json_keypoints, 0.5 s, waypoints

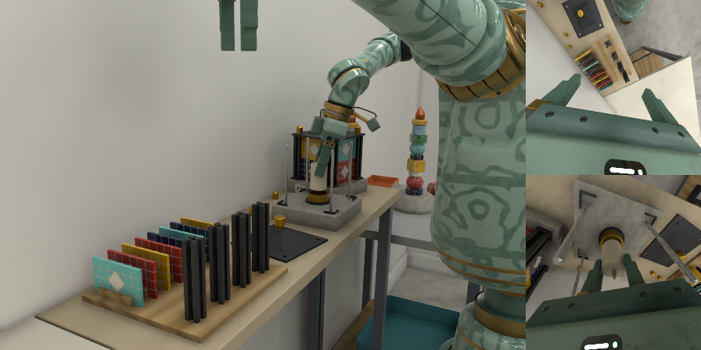R 427 -31 113, 23 15 -96, -55 83 0, 36. L 360 360 388, 0 0 -100, -78 62 0, 110. Base. Camera -83 943 379, 55 -80 -25, -83 -56 0
{"right": {"points": [399.1, -49.0, 228.5, 442.7, -54.1, 113.3, 411.7, -7.3, 113.2]}, "left": {"points": [360.6, 360.1, 508.0, 309.2, 400.3, 388.1, 410.9, 319.4, 387.8]}, "base": [0.0, 0.0, 0.000]}

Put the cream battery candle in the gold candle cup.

{"right": {"points": [398.7, -48.0, 223.0, 432.7, -38.5, 107.8, 421.0, -20.8, 107.8]}, "left": {"points": [360.6, 360.1, 507.8, 309.2, 400.4, 388.0, 410.9, 319.5, 387.7]}, "base": [0.2, -0.1, 0.000]}
